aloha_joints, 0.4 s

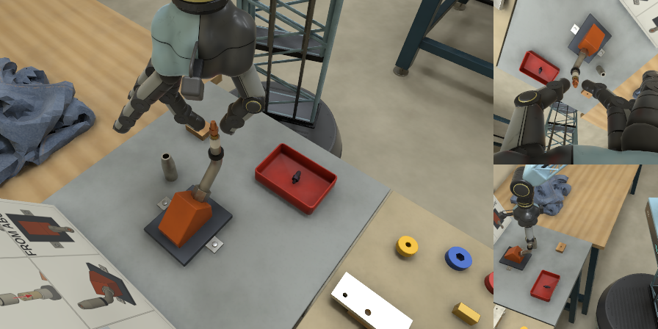R joints -18 31 -17 108 12 43 72, 687 53 202, 0 -1 -100, 21 -98 1, 21, tips 0 -23 175, 30 118 162, 0 21 178, -30 117 164. Torso joints 564. Camera 1002 202 564, -57 -18 -80, -31 95 1
[-0.321, 0.548, -0.298, 1.878, 0.216, 0.752, 1.264, 0.13, 0.000, -0.023, 0.175, 0.030, 0.118, 0.162, 0.000, 0.021, 0.178, -0.030, 0.117, 0.164, 0.564]

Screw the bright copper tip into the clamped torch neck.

[-0.167, 0.537, -0.100, 1.877, 0.065, 0.739, 0.593, 0.14, 0.000, -0.023, 0.175, 0.030, 0.125, 0.156, 0.000, 0.022, 0.178, -0.030, 0.124, 0.157, 0.564]
